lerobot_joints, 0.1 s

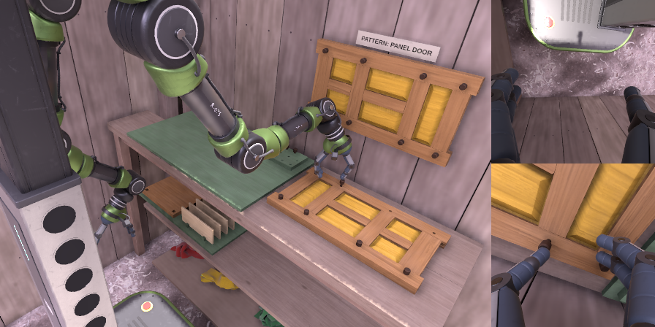R joints 2 28 69 -35 -75 -119, 674 -305 916, 2 -1 -100, -50 87 -2, 58, tips 0 -38 145, 12 37 146, -12 36 146. L joints 0 -20 68 0 -98 0, 110 220 619, -17 0 -98, -98 0 17, 126, tips 0 75 145, 12 -74 147, -12 -74 147. Torso joints 706. Base. Camera -258 -734 1574, 63 56 -54, 68 -73 5
{"right_j1.pos": 2.0, "right_j2.pos": 28.1, "right_j3.pos": 68.9, "right_j4.pos": -35.2, "right_j5.pos": -75.1, "right_j6.pos": -119.0, "right_grip.pos": 46, "right_thumb_x.pos": 0.0, "right_thumb_y.pos": -38.3, "right_thumb_z.pos": 145.1, "right_index_x.pos": 11.5, "right_index_y.pos": 36.7, "right_index_z.pos": 146.4, "right_middle_x.pos": -11.5, "right_middle_y.pos": 36.2, "right_middle_z.pos": 146.0, "left_j1.pos": -0.3, "left_j2.pos": -20.0, "left_j3.pos": 68.2, "left_j4.pos": 0.1, "left_j5.pos": -98.1, "left_j6.pos": 0.3, "left_grip.pos": 100, "left_thumb_x.pos": 0.0, "left_thumb_y.pos": 75.2, "left_thumb_z.pos": 145.4, "left_index_x.pos": 11.5, "left_index_y.pos": -74.1, "left_index_z.pos": 146.5, "left_middle_x.pos": -11.5, "left_middle_y.pos": -74.1, "left_middle_z.pos": 146.5, "t1.pos": 705.8, "forward.pos": 0.0, "left.pos": 0.0, "turn_left.pos": 0.0}

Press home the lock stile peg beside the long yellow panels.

{"right_j1.pos": 2.0, "right_j2.pos": 28.2, "right_j3.pos": 65.9, "right_j4.pos": -35.6, "right_j5.pos": -72.9, "right_j6.pos": -117.3, "right_grip.pos": 46, "right_thumb_x.pos": 0.0, "right_thumb_y.pos": -38.3, "right_thumb_z.pos": 145.2, "right_index_x.pos": 11.5, "right_index_y.pos": 37.5, "right_index_z.pos": 146.4, "right_middle_x.pos": -11.5, "right_middle_y.pos": 35.8, "right_middle_z.pos": 146.1, "left_j1.pos": -0.4, "left_j2.pos": -20.0, "left_j3.pos": 68.2, "left_j4.pos": 0.2, "left_j5.pos": -98.2, "left_j6.pos": 0.3, "left_grip.pos": 100, "left_thumb_x.pos": 0.0, "left_thumb_y.pos": 75.2, "left_thumb_z.pos": 145.4, "left_index_x.pos": 11.5, "left_index_y.pos": -74.1, "left_index_z.pos": 146.5, "left_middle_x.pos": -11.5, "left_middle_y.pos": -74.1, "left_middle_z.pos": 146.5, "t1.pos": 705.7, "forward.pos": 0.0, "left.pos": 0.0, "turn_left.pos": 0.0}
